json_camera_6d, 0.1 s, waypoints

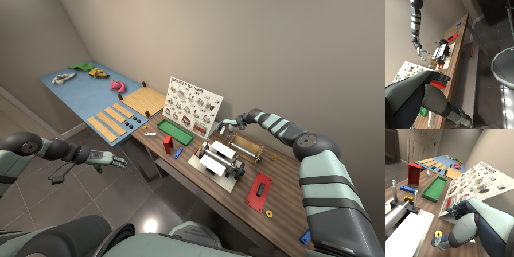R 171 26 738, -31 79 52, -64 -58 50, 62, tips 13 2 104, 18 76 105, 3 76 105, -10 76 102. L -343 172 548, 0 66 75, -97 19 -16, 81, tips 13 9 104, 20 -88 105, 5 -89 105, -8 -34 55. Base. Camera 711, 0 -66 -75
{"right": {"position": [0.171, 0.026, 0.738], "rotation": [-0.703, 0.178, -0.689, -0.639, -0.584, 0.501], "gripper": 0.062, "thumb": [0.013, 0.002, 0.104], "index": [0.018, 0.076, 0.105], "middle": [0.003, 0.076, 0.105], "ring": [-0.010, 0.076, 0.102]}, "left": {"position": [-0.343, 0.172, 0.548], "rotation": [0.248, 0.729, -0.638, -0.969, 0.186, -0.164], "gripper": 0.081, "thumb": [0.013, 0.009, 0.104], "index": [0.020, -0.088, 0.105], "middle": [0.005, -0.089, 0.105], "ring": [-0.008, -0.034, 0.055]}, "base": [0.000, 0.000, 0.000]}

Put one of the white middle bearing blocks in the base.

{"right": {"position": [0.191, 0.001, 0.792], "rotation": [-0.869, -0.243, -0.432, -0.113, -0.751, 0.650], "gripper": 0.061, "thumb": [0.013, 0.002, 0.104], "index": [0.018, 0.077, 0.105], "middle": [0.003, 0.077, 0.105], "ring": [-0.010, 0.076, 0.102]}, "left": {"position": [-0.343, 0.172, 0.548], "rotation": [0.253, 0.727, -0.638, -0.967, 0.191, -0.165], "gripper": 0.081, "thumb": [0.013, 0.010, 0.104], "index": [0.020, -0.088, 0.104], "middle": [0.005, -0.088, 0.105], "ring": [-0.008, -0.034, 0.055]}, "base": [0.000, 0.000, 0.000]}
